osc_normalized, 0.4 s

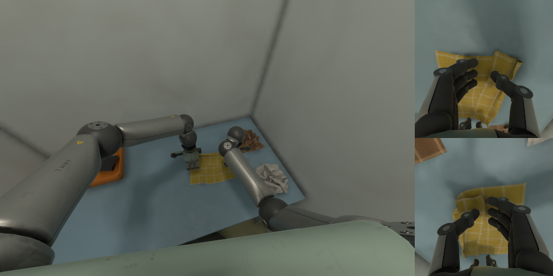R 536 -179 845, 2 2 -100, -100 -5 -2, 15, tips 0 -17 144, 23 15 146, 0 15 147, -23 15 146. L 545 24 846, 1 0 -100, 100 5 1, 23, tips 0 21 144, 23 -19 146, 0 -19 146, -23 -19 147. Base. Head -7 52. Camera 131 -9 1590, 61 -7 -79, -12 -99 0

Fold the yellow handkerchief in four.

[-0.005, 0.001, 0.001, 0.002, 0.015, 0.014, 0.75, 0.000, 0.000, 0.000, 0.000, 0.000, 0.000, 0.000, 0.000, 0.000, 0.000, 0.000, 0.000, 0.025, 0.001, -0.001, 0.002, 0.016, 0.000, 0.60, 0.000, 0.000, 0.000, 0.000, 0.000, 0.000, 0.000, 0.000, 0.000, 0.000, 0.000, 0.000, 0.000, 0.000, 0.000, 0.000, 0.000]
